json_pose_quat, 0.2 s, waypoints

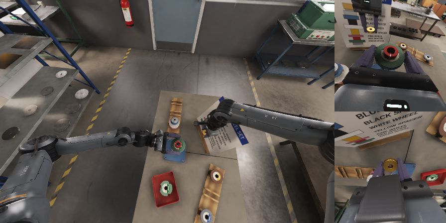R 492 -182 182, 0 0 -100, -95 -31 0, 39. L 373 -17 232, 10 -93 -35, -99 -11 0, 79. Base. Camera 225 12 859, 48 9 -87, 19 -98 0
{"right": {"position": [0.492, -0.182, 0.182], "rotation": [0.001, -0.810, 0.587, 0.000], "gripper": 0.039}, "left": {"position": [0.373, -0.017, 0.232], "rotation": [0.382, 0.611, -0.548, 0.426], "gripper": 0.079}, "base": [0.000, 0.000, 0.000]}

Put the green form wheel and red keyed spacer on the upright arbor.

{"right": {"position": [0.492, -0.182, 0.183], "gripper": 0.029}, "left": {"position": [0.382, -0.012, 0.228], "rotation": [0.380, 0.613, -0.541, 0.432], "gripper": 0.069}}
